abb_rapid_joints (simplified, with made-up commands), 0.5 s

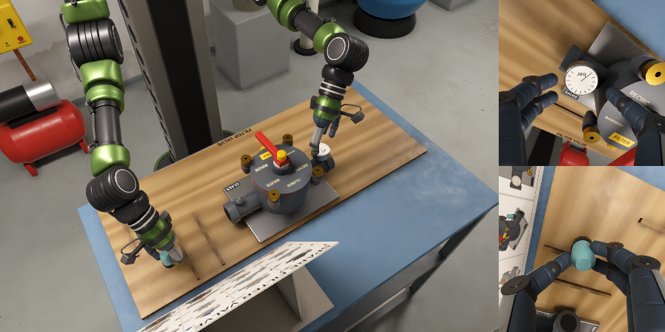R joints 18 22 57 34 -53 121, 626 -346 92, 0 0 -100, -89 -45 0, 19, tips 0 -19 144, 12 17 146, -12 17 146. L joints -4 14 80 35 -74 118, 587 128 162, 0 0 -100, 47 -88 0, 56, tips 0 37 146, 12 -36 147, -12 -36 146. Torso joints 811. Base. Camera 1060 -338 903, -54 28 -79, 52 86 -5
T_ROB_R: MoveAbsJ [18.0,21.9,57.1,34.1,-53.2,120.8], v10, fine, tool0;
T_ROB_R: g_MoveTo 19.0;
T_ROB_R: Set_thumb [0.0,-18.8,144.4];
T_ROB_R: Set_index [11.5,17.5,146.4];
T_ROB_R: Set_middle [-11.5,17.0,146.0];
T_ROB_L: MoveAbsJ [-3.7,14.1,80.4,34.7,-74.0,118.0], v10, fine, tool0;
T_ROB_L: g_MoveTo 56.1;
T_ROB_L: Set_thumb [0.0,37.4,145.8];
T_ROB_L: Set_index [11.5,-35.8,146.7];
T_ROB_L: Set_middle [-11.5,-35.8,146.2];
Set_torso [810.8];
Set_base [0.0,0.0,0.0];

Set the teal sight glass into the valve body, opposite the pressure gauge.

T_ROB_R: MoveAbsJ [14.8,20.8,62.5,38.5,-68.5,106.2], v150, fine, tool0;
T_ROB_R: g_MoveTo 4.1;
T_ROB_R: Set_thumb [0.0,-8.3,140.2];
T_ROB_R: Set_index [11.5,8.0,142.9];
T_ROB_R: Set_middle [-11.5,8.7,143.4];
T_ROB_L: g_MoveTo 55.9;
T_ROB_L: Set_thumb [0.0,37.3,145.9];
T_ROB_L: Set_index [11.5,-36.4,146.7];
T_ROB_L: Set_middle [-11.5,-35.7,146.2];
Set_base [0.1,0.2,0.0];
